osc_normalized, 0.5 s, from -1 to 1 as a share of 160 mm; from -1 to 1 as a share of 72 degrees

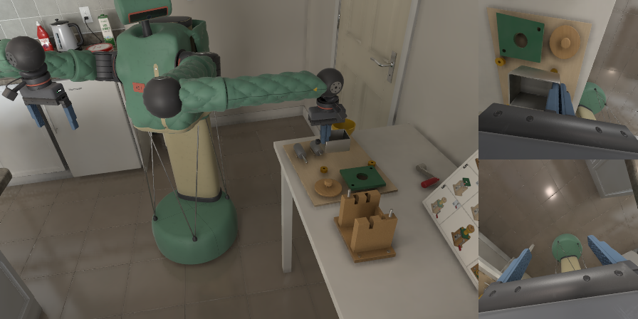R 684 0 361, 0 0 -100, 0 -100 0, 110. L 367 763 168, 0 1 -100, 33 -95 0, 2. Base. Camera 1396 777 824, -77 -25 -58, -25 97 -8

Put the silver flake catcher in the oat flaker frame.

[0.000, 0.004, 0.000, 0.000, 0.000, 0.000, -1.00, 0.765, -0.252, 0.178, -0.002, -0.002, 0.013, 1.00, 0.000, 0.000, 0.000]
